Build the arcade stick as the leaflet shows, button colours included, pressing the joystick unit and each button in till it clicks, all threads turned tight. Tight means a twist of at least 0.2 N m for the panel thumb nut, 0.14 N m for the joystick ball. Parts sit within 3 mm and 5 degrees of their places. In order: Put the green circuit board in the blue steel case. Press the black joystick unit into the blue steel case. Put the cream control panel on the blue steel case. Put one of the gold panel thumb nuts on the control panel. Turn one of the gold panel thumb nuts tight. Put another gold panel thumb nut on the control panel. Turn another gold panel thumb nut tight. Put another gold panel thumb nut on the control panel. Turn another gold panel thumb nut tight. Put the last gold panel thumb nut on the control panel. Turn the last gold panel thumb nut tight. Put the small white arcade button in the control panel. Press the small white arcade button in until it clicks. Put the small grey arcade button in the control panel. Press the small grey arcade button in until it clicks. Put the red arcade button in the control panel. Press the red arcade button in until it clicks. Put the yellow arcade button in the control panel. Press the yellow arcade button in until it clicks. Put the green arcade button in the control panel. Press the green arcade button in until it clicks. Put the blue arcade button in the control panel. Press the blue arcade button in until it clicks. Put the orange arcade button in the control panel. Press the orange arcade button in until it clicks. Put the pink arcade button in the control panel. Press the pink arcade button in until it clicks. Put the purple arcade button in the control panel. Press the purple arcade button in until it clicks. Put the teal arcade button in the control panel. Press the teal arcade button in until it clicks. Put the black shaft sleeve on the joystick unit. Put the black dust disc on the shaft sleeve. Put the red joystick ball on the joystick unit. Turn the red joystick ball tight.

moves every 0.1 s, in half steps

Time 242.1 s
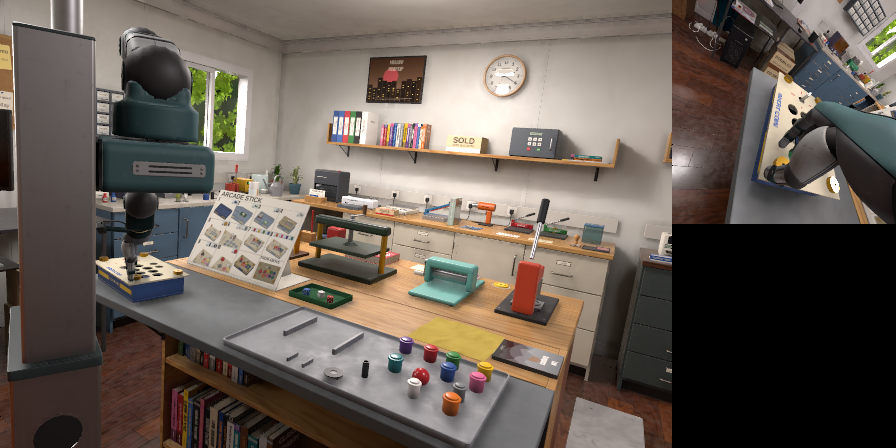C509 R372591534500600500452500588017t516524624i515569625m506543574e383451522

R526500470502504501500t502504499
R526500510502508501500t499500500
R531502516500510500500t498498500
R538502507498512499500i499497500
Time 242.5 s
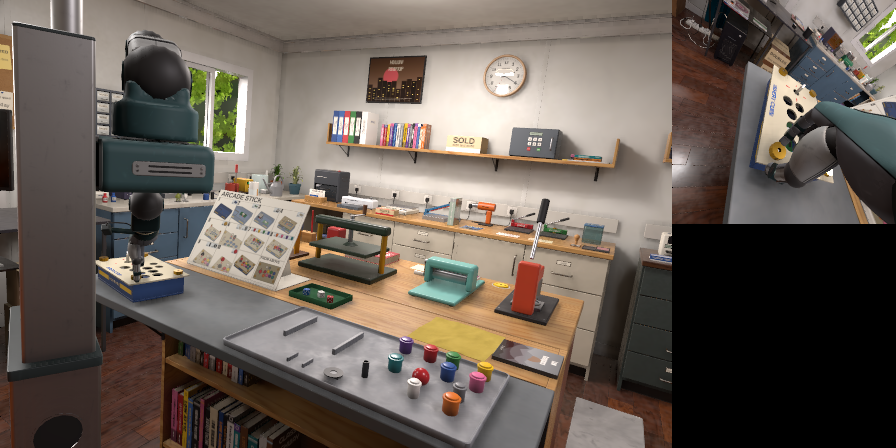C509 R378591534500600501457499590018t515525624i515574626m506543574e386452524

R515500527i499495500
R486500552i500494499
R475500528500496500500
R476500489500492500500i500500499
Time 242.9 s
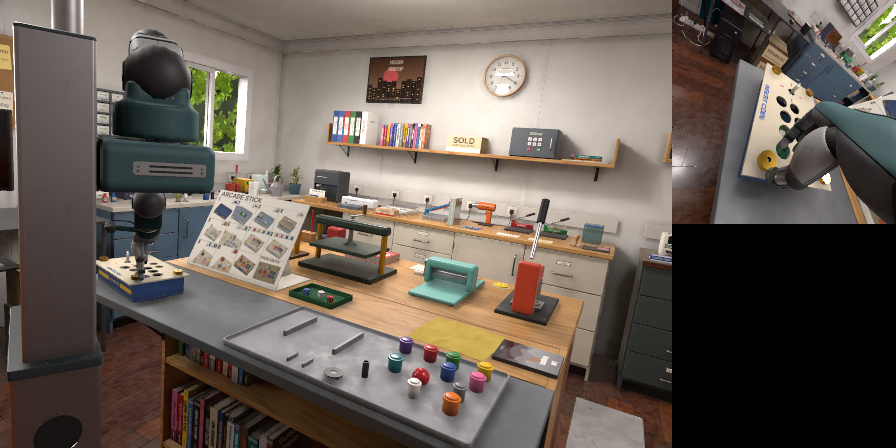C509 R376592540500600500458500591019t512521624i515568625m506543574e388451524

R469500486500490500500t503503500i500501500
R466500494502492501500t506504500
R488498471502494501500t506507500
R516500448t505510499
